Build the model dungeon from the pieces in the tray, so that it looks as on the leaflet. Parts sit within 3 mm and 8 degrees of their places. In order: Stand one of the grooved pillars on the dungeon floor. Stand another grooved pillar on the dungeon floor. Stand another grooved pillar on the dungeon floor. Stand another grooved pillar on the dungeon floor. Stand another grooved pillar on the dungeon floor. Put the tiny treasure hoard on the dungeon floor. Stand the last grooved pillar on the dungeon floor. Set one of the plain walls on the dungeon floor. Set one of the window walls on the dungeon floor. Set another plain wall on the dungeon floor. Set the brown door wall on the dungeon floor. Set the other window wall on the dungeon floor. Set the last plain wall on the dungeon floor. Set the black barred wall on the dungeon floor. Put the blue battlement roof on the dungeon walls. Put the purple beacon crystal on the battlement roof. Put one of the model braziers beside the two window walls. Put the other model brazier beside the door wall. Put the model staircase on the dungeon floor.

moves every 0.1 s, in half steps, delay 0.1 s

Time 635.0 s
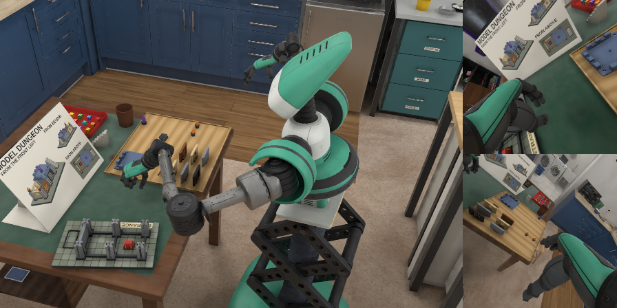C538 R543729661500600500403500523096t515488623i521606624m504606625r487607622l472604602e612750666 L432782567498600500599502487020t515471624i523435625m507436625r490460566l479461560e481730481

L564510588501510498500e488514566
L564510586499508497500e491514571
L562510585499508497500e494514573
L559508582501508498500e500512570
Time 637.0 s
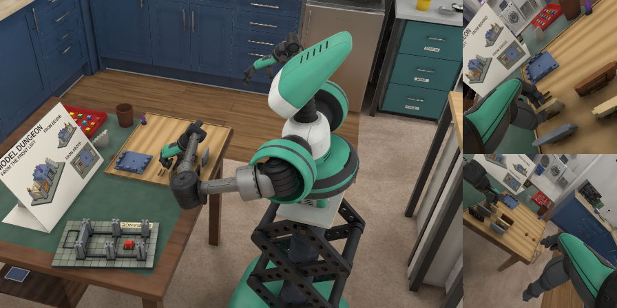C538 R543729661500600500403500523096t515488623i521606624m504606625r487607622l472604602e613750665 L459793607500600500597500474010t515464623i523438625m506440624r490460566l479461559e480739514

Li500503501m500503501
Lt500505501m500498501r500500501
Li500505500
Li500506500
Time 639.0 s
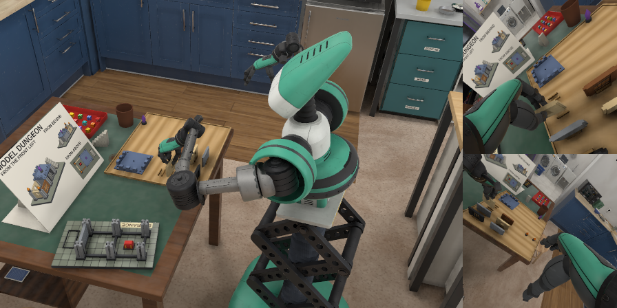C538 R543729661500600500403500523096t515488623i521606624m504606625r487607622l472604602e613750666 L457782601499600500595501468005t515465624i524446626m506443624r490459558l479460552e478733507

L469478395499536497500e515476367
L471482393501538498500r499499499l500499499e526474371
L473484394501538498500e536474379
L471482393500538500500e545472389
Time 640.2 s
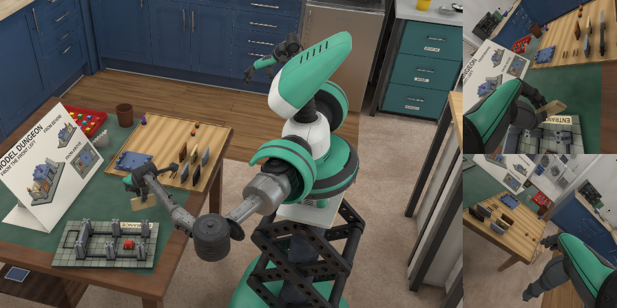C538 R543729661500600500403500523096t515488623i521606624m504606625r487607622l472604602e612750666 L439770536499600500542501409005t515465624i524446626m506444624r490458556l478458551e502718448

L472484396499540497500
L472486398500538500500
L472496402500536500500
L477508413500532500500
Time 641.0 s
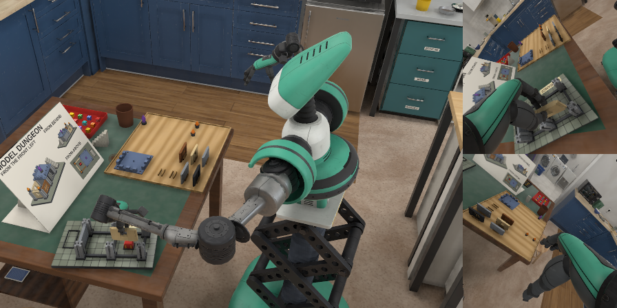C538 R543729661500600500403500523096t515488623i521606624m504606625r487607622l472604602e612750666 L430771501500600500500500400005t515465624i524446626m506444624r490458556l478458551e504718446

L500500500
Lt504485495i497510496r500499499
hold
L500502500500498500500
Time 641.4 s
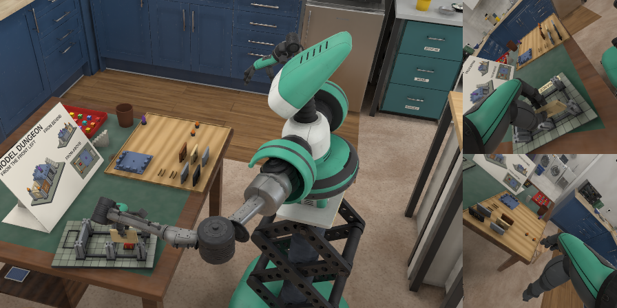C538 R543729661500600500403500523096t515488623i521606624m504606625r487607622l472604602e612750666 L430772501500600500500500400005t515465624i524446626m506444624r490458556l478458551e504718446

L500506500501494503500
L501508498501492503500
L501508498501492503500
L500506500501492503500
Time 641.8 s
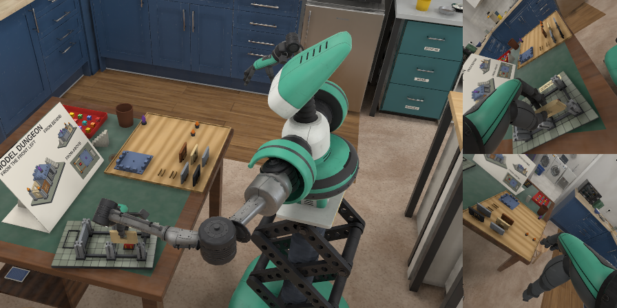C538 R543729661500600500403500523096t515488623i521606624m504606625r487607622l472604602e612750666 L430773500499600500504500400005t515465624i524445626m506444624r490457556l478458551e505718445

L500506500501492503500
L500508500
L500510500502498501500
L500512500
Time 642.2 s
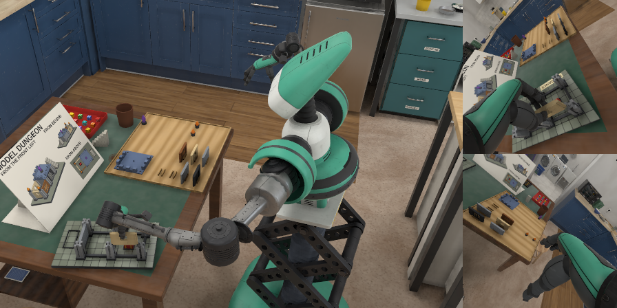C538 R543729661500600500403500523096t515488623i521606624m504606625r487607622l472604602e612750666 L430775500497600501509501400005t515465624i524445626m506444624r490457556l478458551e506717444

L500512500
L500512500
L500510500
hold
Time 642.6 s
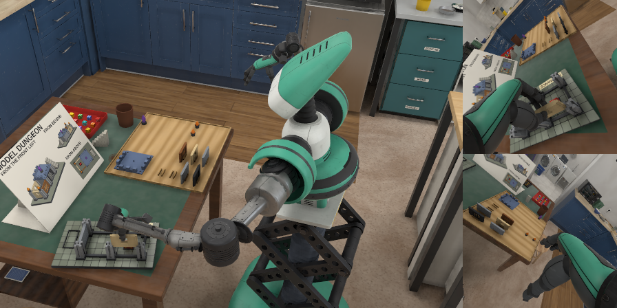C538 R543729661500600500403500523096t515488623i521606624m504606625r487607622l472604602e612750666 L430778500497600501509502400005t515465624i524445626m506444624r490457556l478458551e506718444

hold
hold
L502512501
L500526500
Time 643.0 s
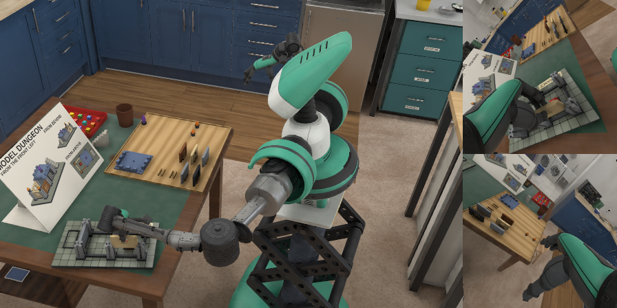C538 R543729661500600500403500523096t515488623i521606624m504606625r487607622l472604602e612750666 L430779500497600501509502400005t515465624i524445626m506444624r490457556l478458551e506718444

L500536500
L500536500
L500532500
L500526500
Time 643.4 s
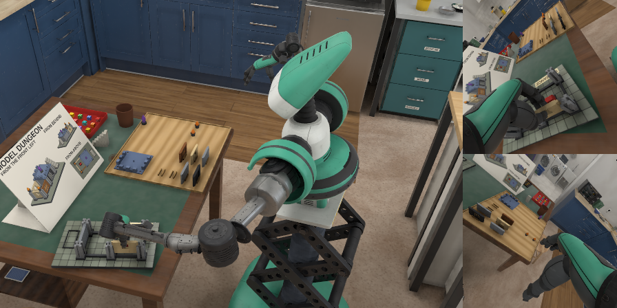C538 R543729661500600500403500523096t515488623i521606624m504606625r487607622l472604602e612750666 L430786500497600501509502400005t515465624i524445626m506444624r490457556l478458551e505719445

L500518500
L500514500t502489497i498508497m499505497
Lt501496499i499503499m500502499
Lt500501500i500499500m500499500
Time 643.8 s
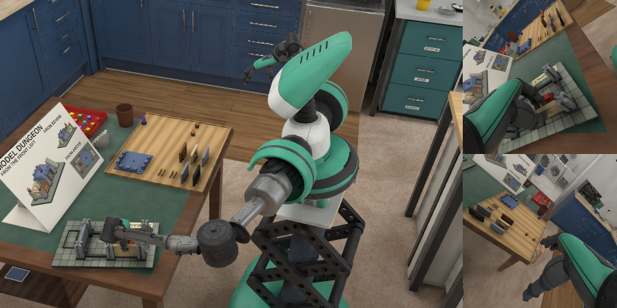C538 R543729661500600500403500523096t515488623i521606624m504606625r487607622l472604602e612750666 L430790500497600502509502400006t515465624i524446626m506444623r490457556l478458551e505720446

Lt500501500i500498500m500498500
Lt500502500i500498500m500498500
Li500497500m500497500
Lt501504500i500496500m500496501
Lt500503500i500494500r500501502l500501502
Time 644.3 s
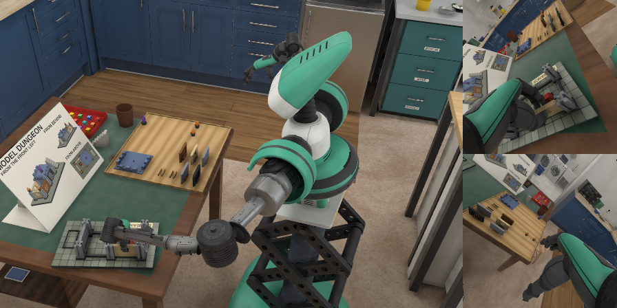C538 R543729661500600500403500523096t515488623i521606624m504606625r487607622l472604602e612750666 L430790500497600501509502400011t515468624i524443626m506441624r490457556l478458551e505720446

Lt500501500i500494500m500497501r500501504l500501503
Li500496500r500503505l501502506
L500496500r500501506l500501504
L501480503500498500500t500501500l500500502
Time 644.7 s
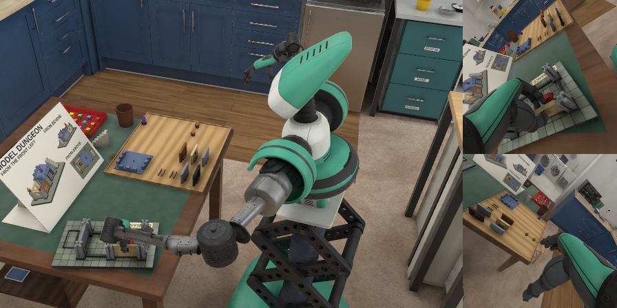C538 R543729661500600500403500523096t515488623i521606624m504606625r487607622l472604602e612750666 L430790500497600501509502400018t515470624i524436626m506437625r490459559l478460554e505720446

L504460508500496500500t500501500m500499500r500500504l500500502
L512442530500490500500r500500502
L522438555500482500500t500501500m500498500r500500502
L534460581499472497500l501500502
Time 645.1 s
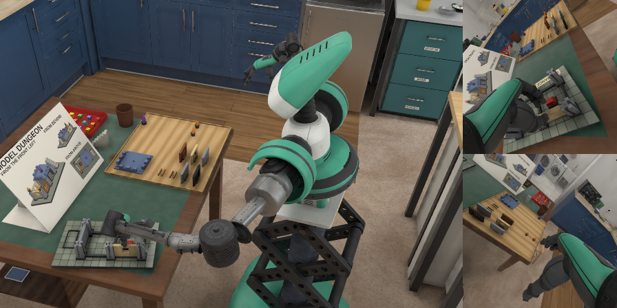C538 R543729661500600500403500523096t515488623i521606624m504606625r487607622l472604602e612750666 L431783503497600501513502401019t515470624i524436626m506436625r490460565l478460557e506718444

L541488596499464497500r500500501
L543506603501462498500
L542510605500462500500l500501501
L544512606500462500500e473510520
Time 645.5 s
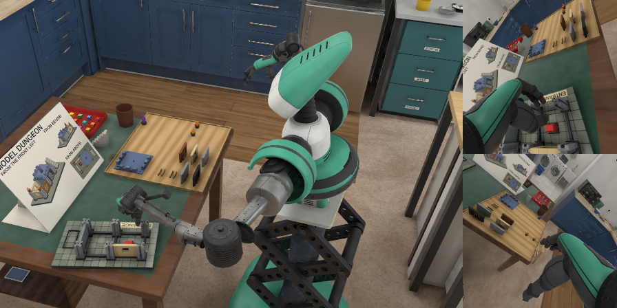C538 R543729661500600500403500523096t515488623i521606624m504606625r487607622l472604602e612750666 L438778522498600500535501406021t515471624i524436626m506435625r490460566l479460559e508717443

L543512608502462501500e464512529
L541508607502462501500
L542510605501460498500
L540510604500460500500
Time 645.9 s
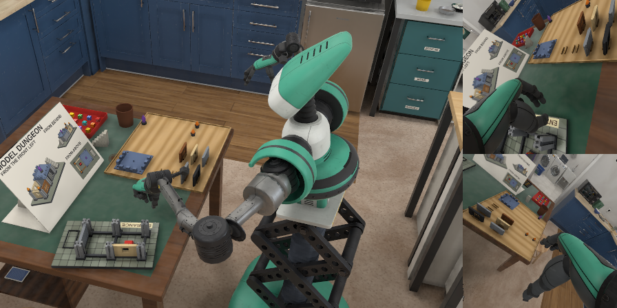C538 R543729661500600500403500523096t515488623i521606624m504606625r487607622l472604602e612750666 L448781545498600500558501419021t515471624i524436626m506435625r490460566l478461560e500720450

L540510604502460501500
L541510607502460501500
L543510608500462500500e445542614
L544510606500462500500e453538626
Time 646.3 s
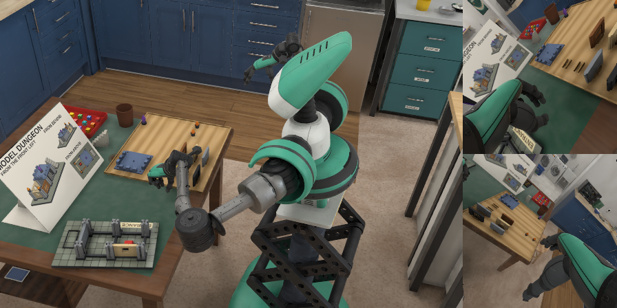C538 R543729661500600500403500523096t515488623i521606624m504606625r487607622l472604602e612750666 L457783567499600500579501439021t515471624i524436626m506435625r490460566l478461560e488729466

L542508605500462500500e466536632
L542510601500464500500e478534635
L539510591500468500500e491526627
L528512568499476502500
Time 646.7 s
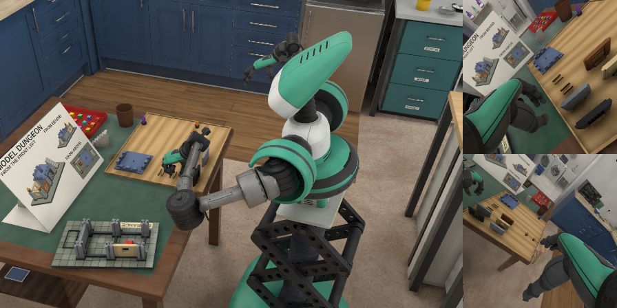C538 R543729661500600500403500523096t515488623i521606624m504606625r487607622l472604602e612750666 L466785589500600500593500462021t515471624i524436626m506435625r490460566l478461560e480737493

L518512543499484502500
L510510519
hold
hold
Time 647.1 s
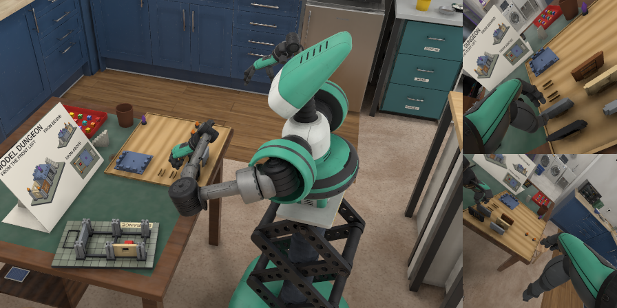C538 R543729661500600500403500523096t515488623i521606624m504606625r487607622l472604602e612750666 L470787600500600499597500475021t515471624i524436626m506435625r490460566l478461560e480740508

hold
L503510514
L505520525t500498500i500503499m500502500
L506528524t500499500i500502499m500501500
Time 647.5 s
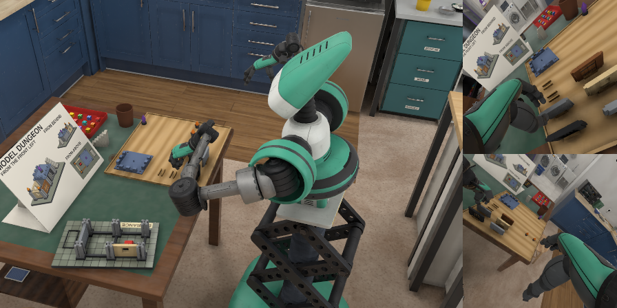C538 R543729661500600500403500523096t515488623i521606624m504606625r487607622l472604602e612750666 L470788600500600500597500474021t515471624i524436626m506435625r490460566l478461560e480741509

L502530511502498501500t501493499i499504499m500502499r500500499l501499499
L501520503t500497500i500501500m500503500r500500501l501500500
Lt500496499i500501500m500502500r500500499l500500499
Lt499501501i500500501m500500501r500500501l500500501
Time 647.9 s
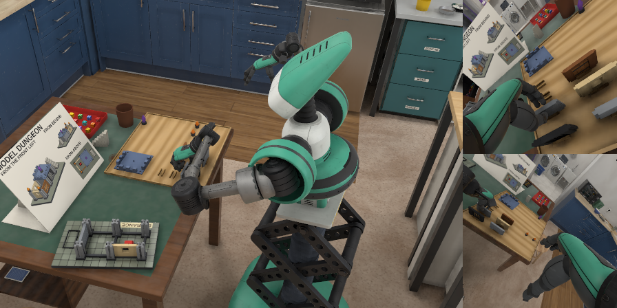C538 R543729661500600500403500523096t515488623i521606624m504606625r487607622l472604602e612750666 L471794604500600500597501475013t516466624i523439625m506437624r490460566l479461559e482743512

Li500499500l500499500
Lt500495499i500502499m500502499r500500499l500500499
Lt500497500i500504500m500505500r500500499l501500500
Lt500496500i500503501r500501500
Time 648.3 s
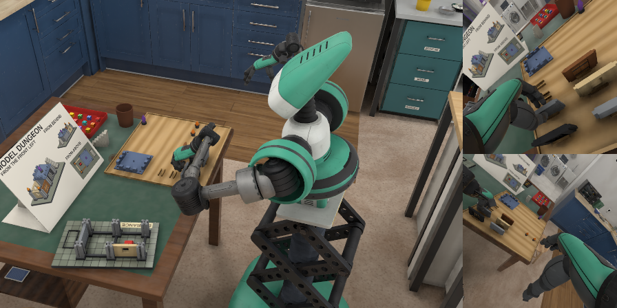C538 R543729661500600500403500523096t515488623i521606624m504606625r487607622l472604602e612750666 L471793604499600500597501475013t515466624i523439625m506438625r490460566l479461559e482743512

Lt500502501i500503501r500500501l500500501
Lt500502500i500505500m500499500
Li500506500
Lt500496499i500502499m500501499
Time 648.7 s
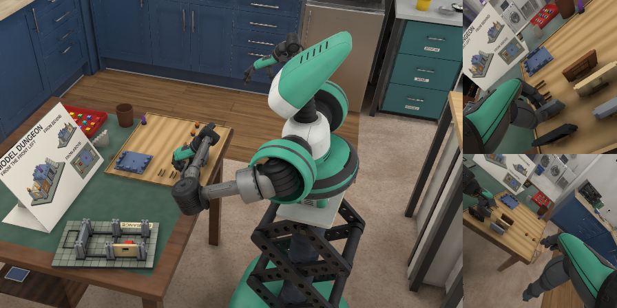C538 R543729661500600500403500523096t515488623i521606624m504606625r487607622l472604602e612750666 L471793604499600500597501475009t515466625i524443626m506442625r490460566l479461560e482743512

Lt501488497i499503498m500505498r500500498l501500498
Lt502481494i498505497m500508497r500500497
Lt502482494i498508497m500508497l501500497
Li498509496r500500497l501500497
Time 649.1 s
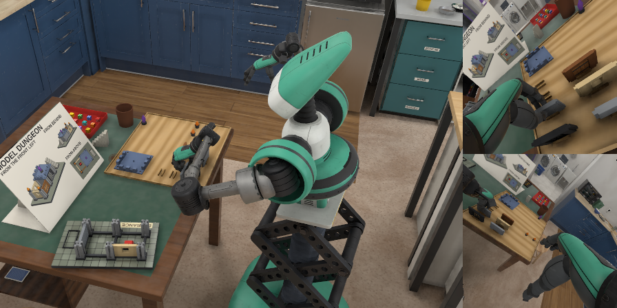C538 R543729661500600500403500523096t515488623i521606624m504606625r487607622l472604602e612750666 L471793604499600500597501475006t515464624i524443626m506442625r490460565l479461558e482743512

Lr500500497
Lr500500497l500500498
Lm499507497r500500497l500500498
L500496500
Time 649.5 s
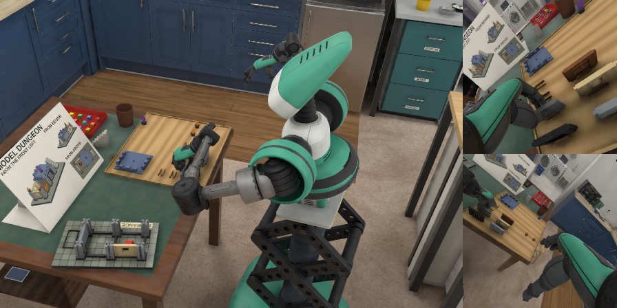C538 R543729661500600500403500523096t515488623i521606624m504606625r487607622l472604602e612750666 L471793604499600500597501475005t515463624i523444625m507443625r490460561l479461555e482743512

L499482497500502500500t502484494r500499497l500499498
L493464489500504500500
L479454465501512498500e485470454
L463456439501522498500r500499498l500499498
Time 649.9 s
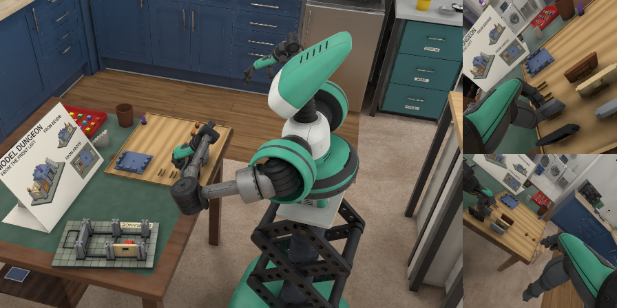C538 R543729661500600500403500523096t515488623i521606624m504606625r487607622l472604602e612750666 L470790603499600500596501474005t515463624i523443625m507443625r490460558l479460553e481742511

L449464419500528500500
L443474411498532499500
L440478408498534499500i499509497m499508496r499498499l500499499
L440478408501534498500e523460387
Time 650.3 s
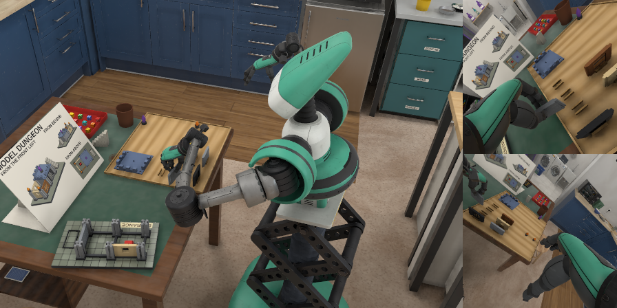C538 R543729661500600500403500523096t515488623i521606624m504606625r487607622l472604602e612750665 L461782588500600500590500456005t515463624i523443625m507443625r490459556l478459551e480735490

L443478406501534498500
L443476406500534500500
L442478408500532500500
L440478408501532498500
